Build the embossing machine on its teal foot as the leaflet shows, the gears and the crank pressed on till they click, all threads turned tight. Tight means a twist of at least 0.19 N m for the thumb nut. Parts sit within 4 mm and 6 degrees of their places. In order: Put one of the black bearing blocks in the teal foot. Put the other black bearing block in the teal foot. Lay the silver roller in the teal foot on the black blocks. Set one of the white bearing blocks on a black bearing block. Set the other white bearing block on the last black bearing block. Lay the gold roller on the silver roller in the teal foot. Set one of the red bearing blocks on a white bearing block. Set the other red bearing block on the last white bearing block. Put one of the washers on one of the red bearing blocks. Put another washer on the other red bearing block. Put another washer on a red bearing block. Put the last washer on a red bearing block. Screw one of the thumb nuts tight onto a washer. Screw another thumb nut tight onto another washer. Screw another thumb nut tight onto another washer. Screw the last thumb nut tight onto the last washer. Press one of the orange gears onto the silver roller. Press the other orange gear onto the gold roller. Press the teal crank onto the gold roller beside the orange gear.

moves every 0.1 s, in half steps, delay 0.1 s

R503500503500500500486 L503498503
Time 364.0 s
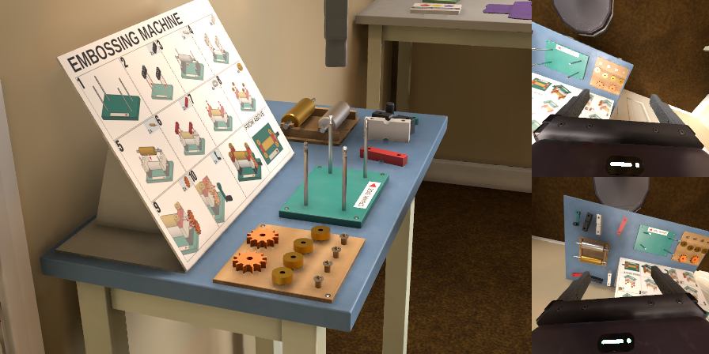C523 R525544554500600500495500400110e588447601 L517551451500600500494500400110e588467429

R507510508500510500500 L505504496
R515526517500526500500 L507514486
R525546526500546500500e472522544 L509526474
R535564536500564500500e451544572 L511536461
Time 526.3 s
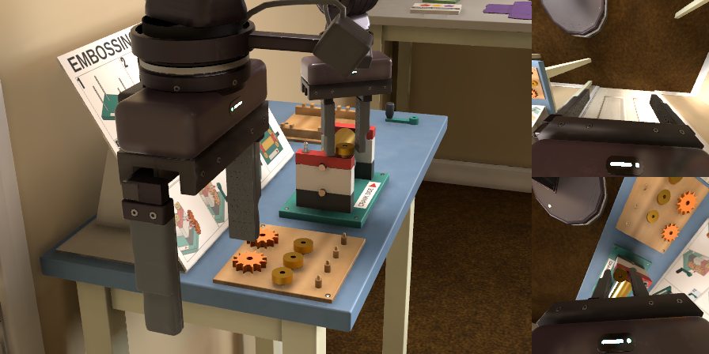C523 R525597496500600500402500480033e582491528 L490564357500600500465500406110e553475320

hold
hold
R503500500498508501500
R503500500498544501492
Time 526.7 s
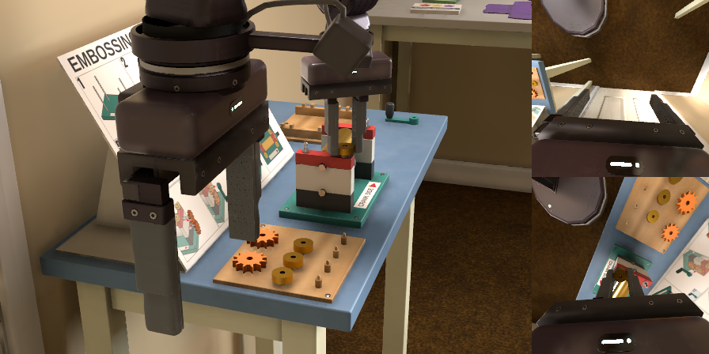C523 R525597496500600500402500480023e582491528 L490564357500600500465500406110e553475320

R503500500500582500500
R503500500500600500500
R503500500500604500500
R503500500500602500500
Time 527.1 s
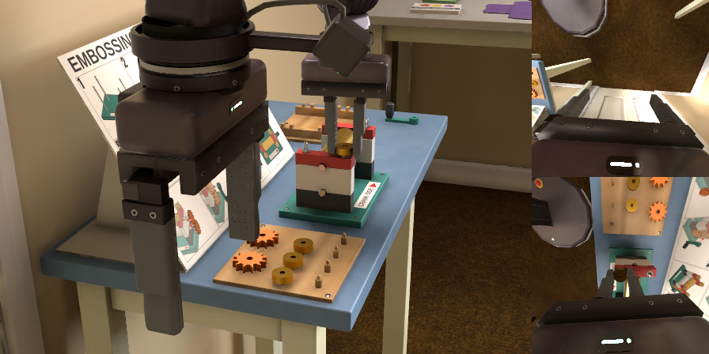C523 R525597496500600500405500532023e583495530 L490564357500600500465500406110e553475320

R503500500500602500500
R503500500500602500500
R503500500500604500500
R503500500500604500500e497506500
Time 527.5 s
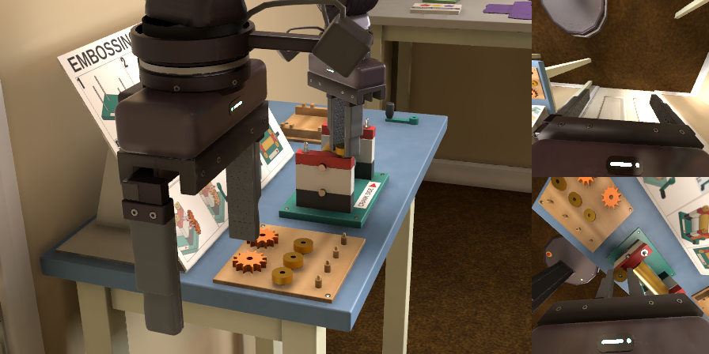C523 R524597496500600500456500590023e584501532 L490564357500600500465500406110e553475320

R503500500500602500500e496494495
R504500499500602500500
R504500499500604500500e499498498
R504500499500604500500
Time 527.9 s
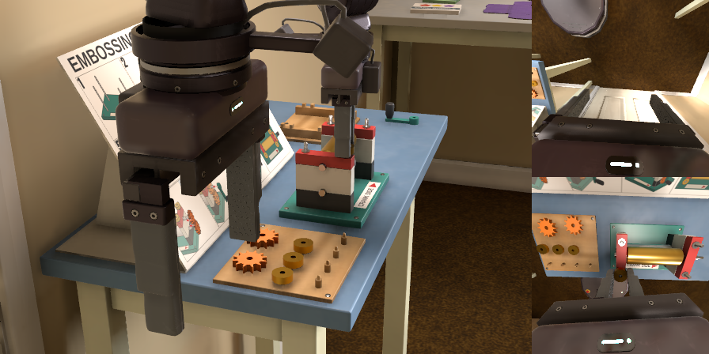C523 R524597496500600500533500595023e584502533 L490564357500600500465500406110e553475320

R504500499500602500500e495504497
R504500499500602500500e497496497
R504500499500602500500
R504500499500604500500e497498497
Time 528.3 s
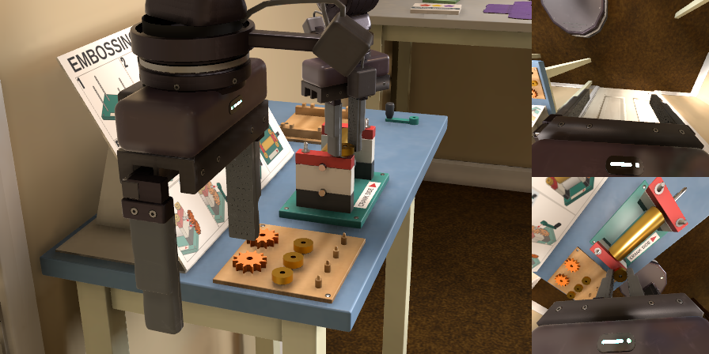C523 R525597496500600500590500543023e584501532 L490564357500600500465500406110e553475320

R503500497500600500500
R503500497500574500500
R502500499500546500500e495504497
R502500499498524501500
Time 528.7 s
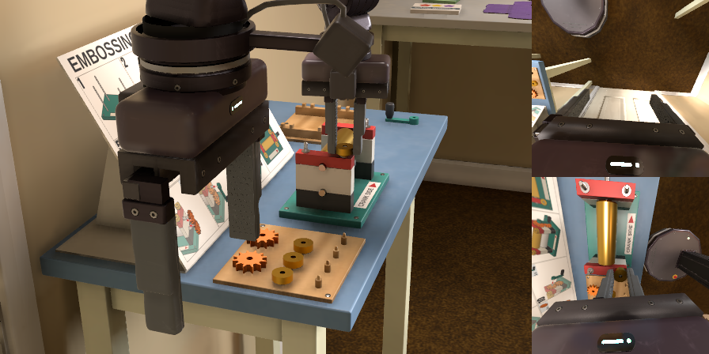C523 R525597496500600501597500476023e584502533 L490564357500600500465500406110e553475320

hold
hold
hold
R502500499500530500500
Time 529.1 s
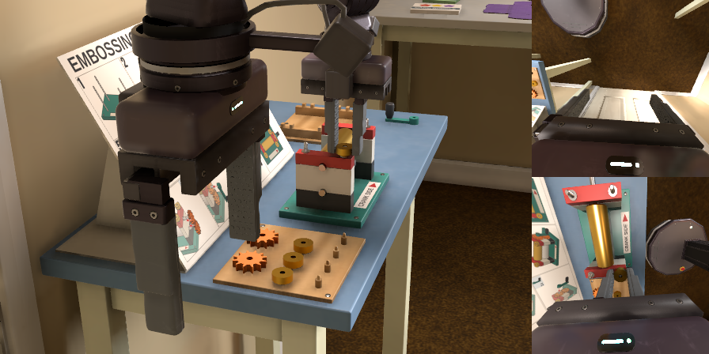C523 R525597496500600500594500466023e584502533 L490564357500600500465500406110e553475320

R502500499500556500500e497496497
R502500499498554501500e498486494
R502500499500542500500 L503498500
R502500499500524500500
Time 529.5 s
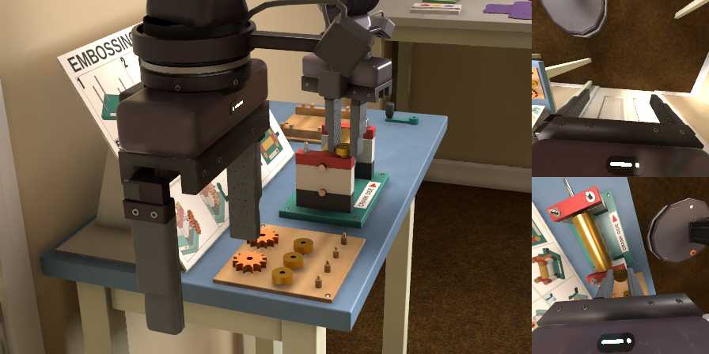C523 R525597496500600500580500440023e584501532 L490564357500600500465500406110e553475320

hold
hold
R502500499498502501510
hold
hold
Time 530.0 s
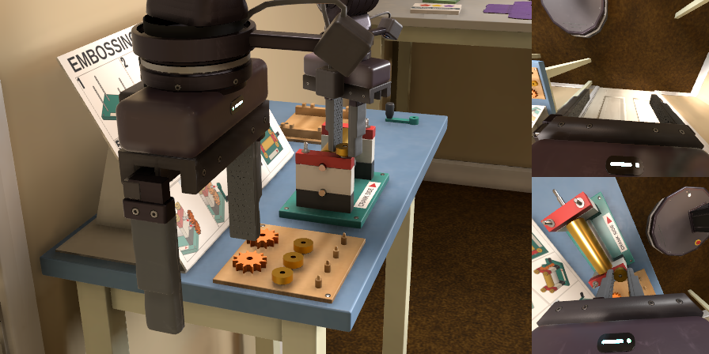C523 R525597496500600501573500432023e583501532 L490564357500600500465500406110e553475320

hold
hold
hold
hold
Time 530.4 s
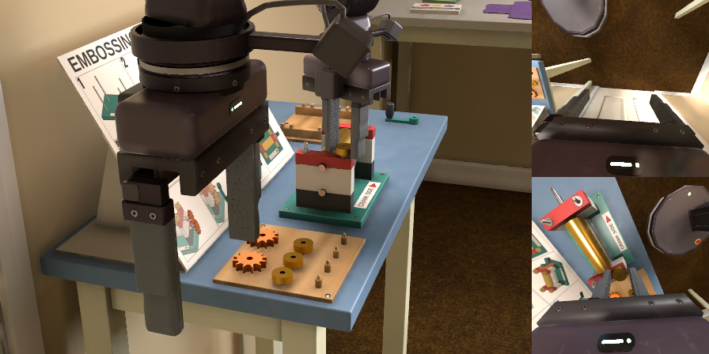C523 R524597495500600500573500432033e583501532 L490564356500600500465500406110e553475320

hold
hold
R504480502
R502464499500498500503
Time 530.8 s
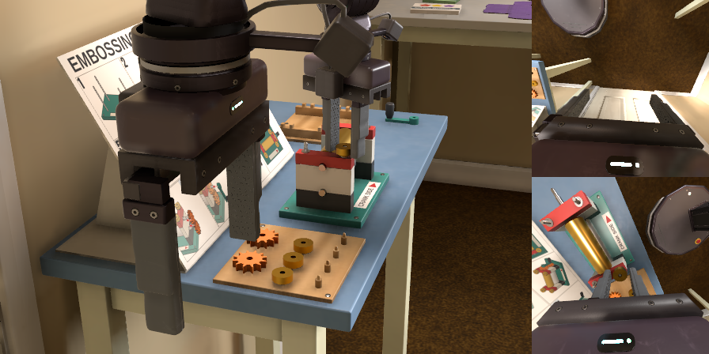C523 R525597496500600500573500432033e583501532 L490564357500600500465500406110e553475320

R494462484500486500500
R484476466500472500500e474472467
R472510450500458500500
R466544437500448500500
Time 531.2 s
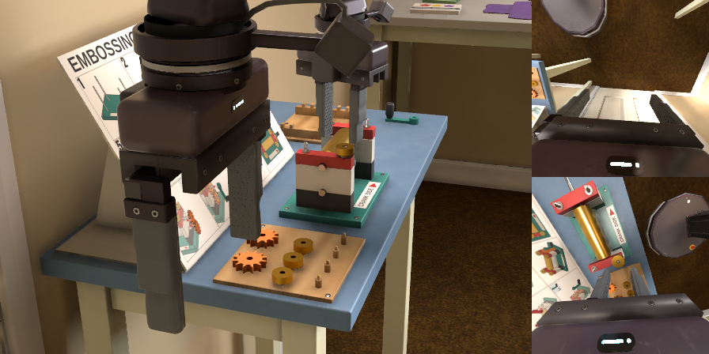C523 R522591491500600500582500443036e582496529 L490564357500600500465500406110e553475320

R465562433500444500500
R464560435500444500500
R470552441498450501500
R476544449500456503500
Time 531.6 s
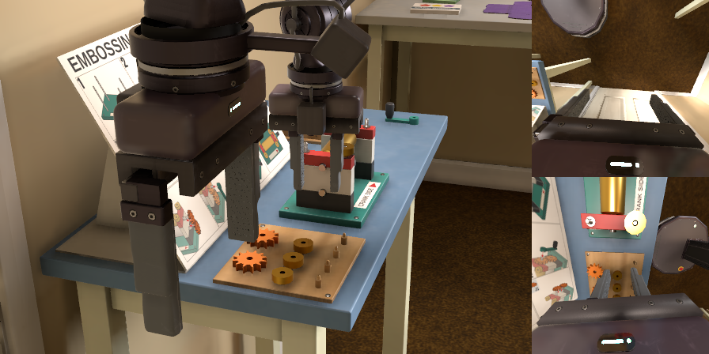C523 R513604476501600500598499482036e569501516 L490564357500600500465500406110e553475320

R482532465500468503500
R489520478498480501500e481508463
R496510490e490502480
Re496504493
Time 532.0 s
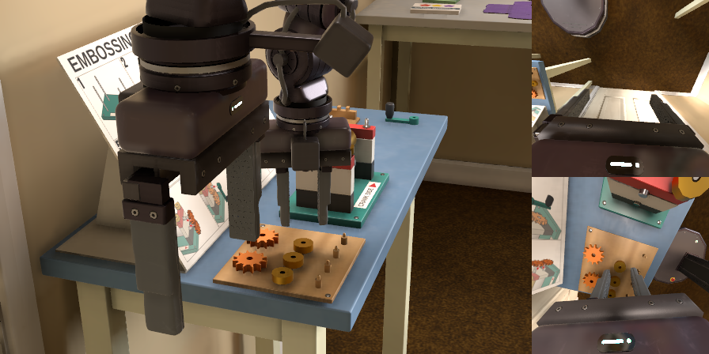C523 R509610468500600500600500504036e564505507 L490564357500600500465500406110e553475320

R503498503500500500500
hold
hold
R504518502
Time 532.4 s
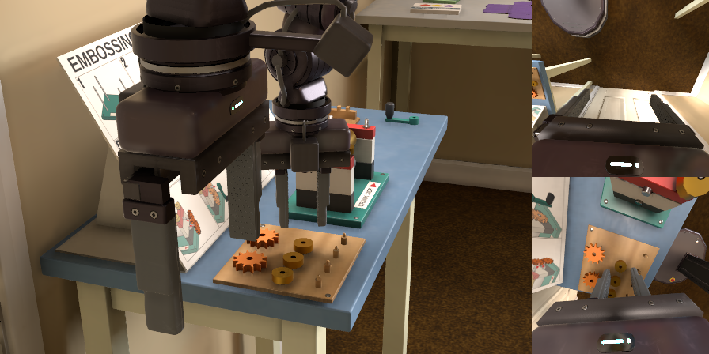C523 R509610468500600500600500504036e563505506 L490564357500600500465500406110e553475320

R504538502
R504542502
R501532502
R503516500
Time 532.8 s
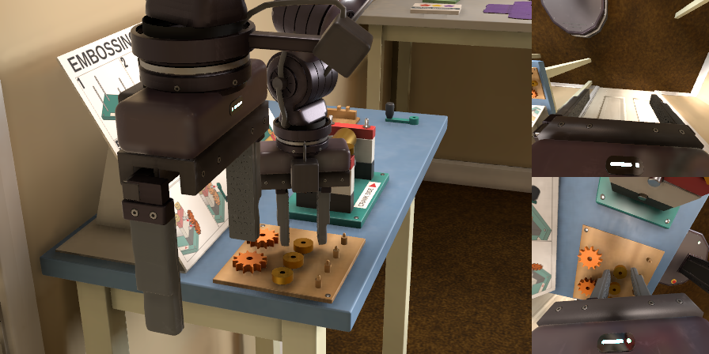C523 R509618469500600500600500504036e563509505 L490564357500600500465500406110e553475320

hold
hold
R503498500501500502481
hold
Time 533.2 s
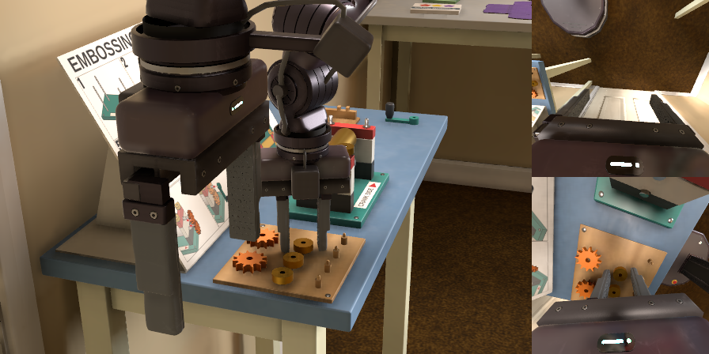C523 R509619468500600500600500504036e562510505 L490564357500600500465500406110e553475320

hold
hold
hold
hold
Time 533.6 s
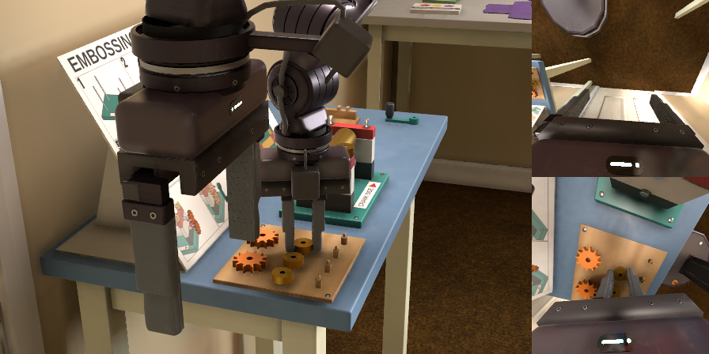C523 R509619468500600501600500504023e562510505 L490564357500600500465500406110e553475320

hold
R503500503500500500492
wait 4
R503484500
R504464502
R504436505500494500500
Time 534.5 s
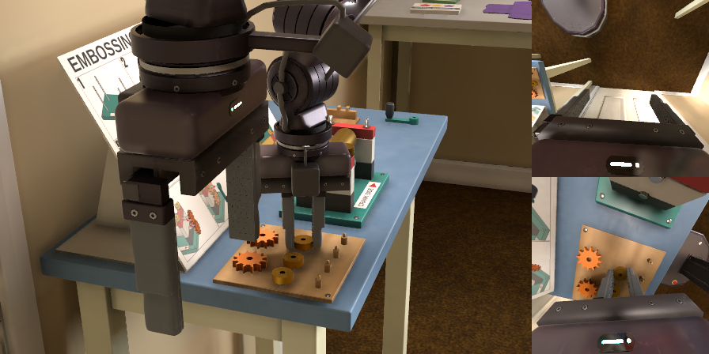C523 R509617469500600501600500504023e562510505 L490564357500600500465500406110e553475320

R506416510498486501500
R515408526499464498500e524432521
R523414544499442498500e532426525
R528434556500426500500
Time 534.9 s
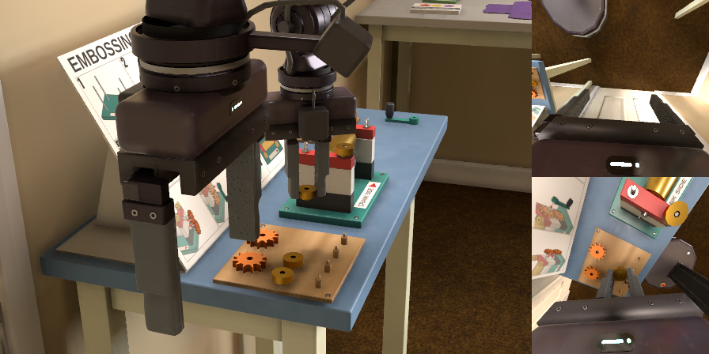C523 R511599473500600500597500524023e566498510 L490564357500600500465500406110e553475320

R530456559500418500500
R530472561500416500500e535472533
R530482561500414500500e534494542
R530488561500414500500e534506545
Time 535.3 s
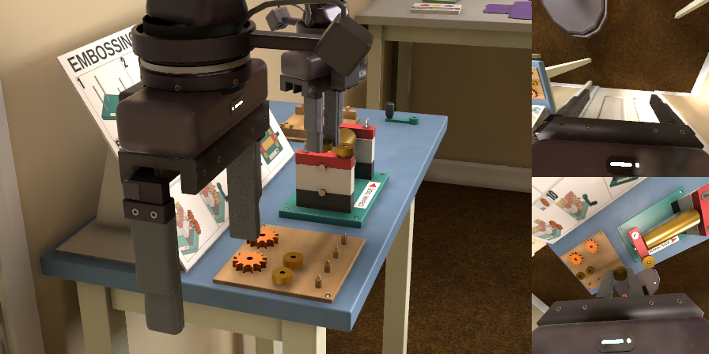C523 R517590486500600500564500576023e576486518 L490564357500600500465500406110e553475320

R530492561500414500500e534508542
R530492561500414500500e534508539
R530492561500414500500e536514541
R530492561500416500500e536510535
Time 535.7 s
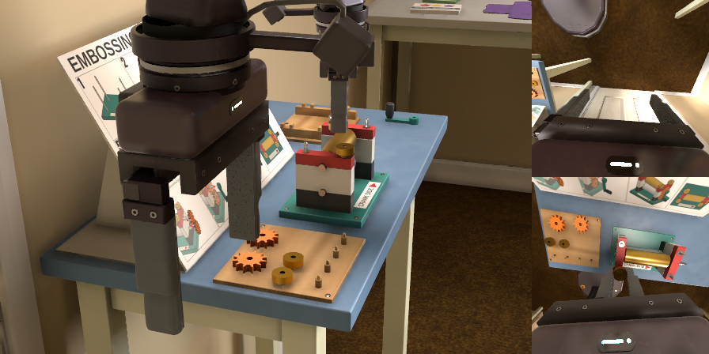C523 R523588499500600500504501600023e585487528 L490564357500600500465500406110e553475320

R533494562502414499500e536510532
R530494561501414502500e538506528
R529494560500414500500e537506526
R530492559500416500500e535510525
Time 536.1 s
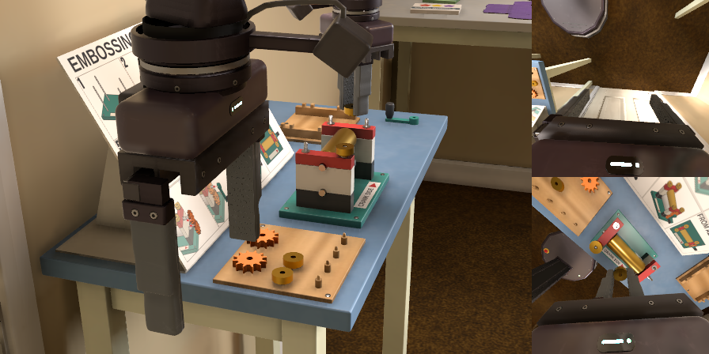C523 R530587513500600500443500582023e594489536 L490564357500600500465500406110e553475320

R529492557500420500500e531502518
R524496545500434500500e524492509
R516496531500454500500e512498505
R509496516502476499500e504506505
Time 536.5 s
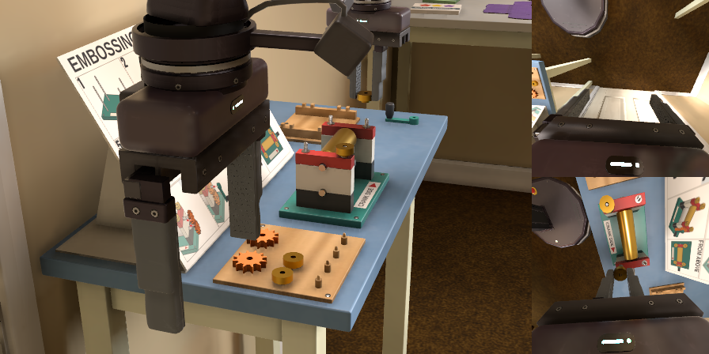C523 R535586524500600499409500541023e602489540 L490564357500600500465500406110e553475320

Re494506500
R502500499500500500500
hold
R503500500
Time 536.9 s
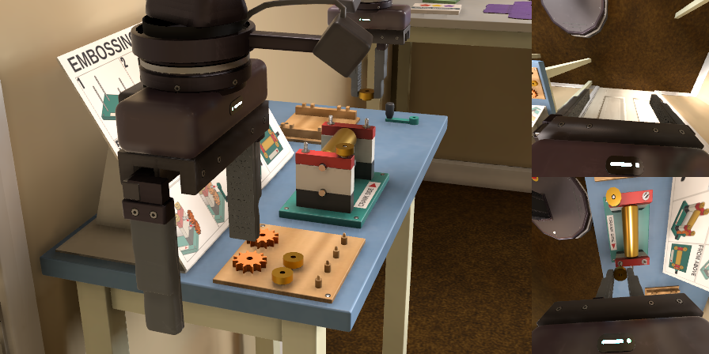C523 R535586525501600500406501535023e603490541 L490564357500600500465500406110e553475320

R503514500
R503530500
R503534500e491526505
R503526500e495528507
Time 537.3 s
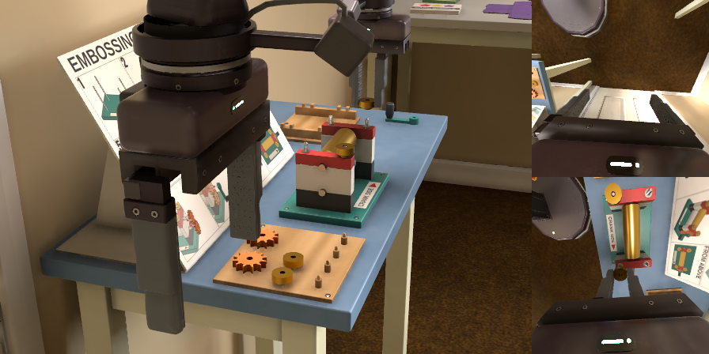C523 R535591525501600500406501535023e602492541 L490564357500600500465500406110e553475320

R504518502
R503512500
hold
hold
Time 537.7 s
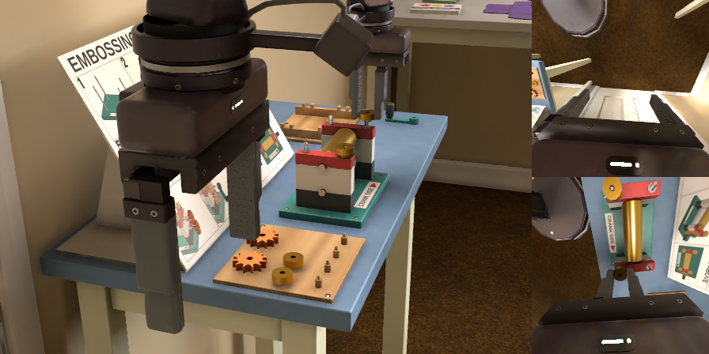C523 R536595525500600500406501535023e602496542 L490564357500600500465500406110e553475320

hold
R503504500
R503508500501506502500
R503506500501542502500
R503500500498582501500
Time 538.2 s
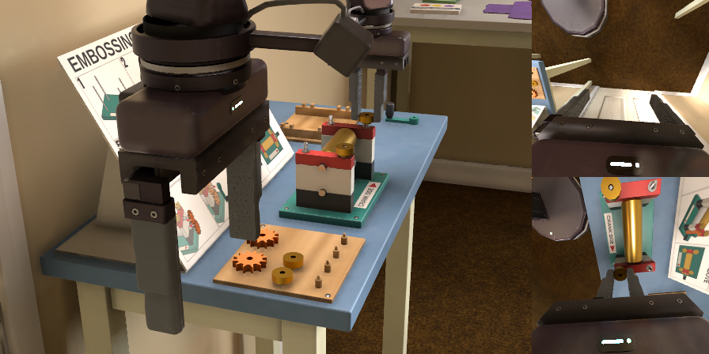C523 R535596525500600500407500537023e602496543 L490564357500600500465500406110e553475320

R503500500498598501500
R503500500500600500500
R502500499500602500500e496512501
R500500500500602500500
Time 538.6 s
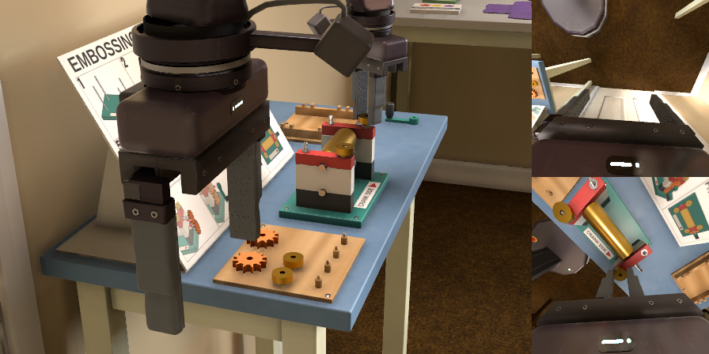C523 R536596525500600500451500587023e603500544 L490564357500600500465500406110e553475320

R500500500500602500500
R501500502500602500500
R501500502500602500500e498510501
R501500502500600500500e495494497
